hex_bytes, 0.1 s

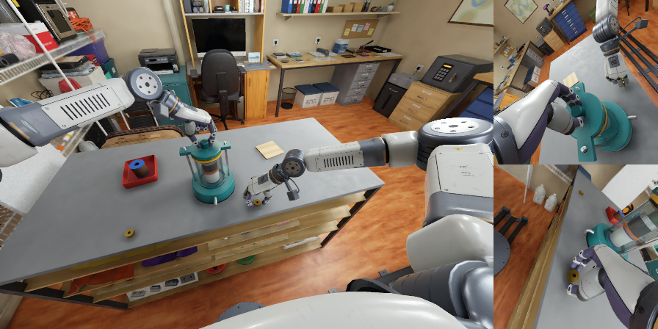R 42 550 343, 0 100 0, -100 0 0, 32, tips 15 23 124, 24 70 125, 6 71 125, -10 40 66, -21 39 60. L -140 335 434, 2 100 -1, -88 2 -47, 20, tips 15 -28 124, 23 -63 126, 5 -63 125, -10 -42 56, -22 -42 51. Base. Camera 568, 0 71 70, 100 0 0

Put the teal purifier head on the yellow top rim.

800800800800800800AA48008008008008008008008008008008008008008008008027FF80D800800800F2F800800800800800800800800800800800800800800800800800800
